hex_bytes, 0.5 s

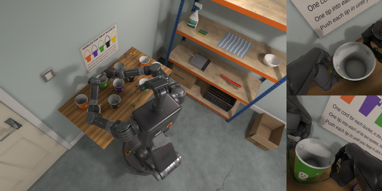R -272 1268 976, -39 91 12, -69 -38 62, 0, tips 16 36 106, 19 54 108, 7 45 63, -10 42 56, -22 42 51. L -352 1270 886, 15 97 17, 73 1 -68, 0, tips 17 -35 107, 19 -53 107, 7 -45 62, -10 -43 56, -22 -42 51. Base. Camera 2143, 6 85 52, 100 -7 0

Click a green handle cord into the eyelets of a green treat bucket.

7D88007F5800800800FFF81A8067FA8008008008008008008008008008008008007D47FD7F4800800800FFF800800800800800800800800800800800800800800800800800800
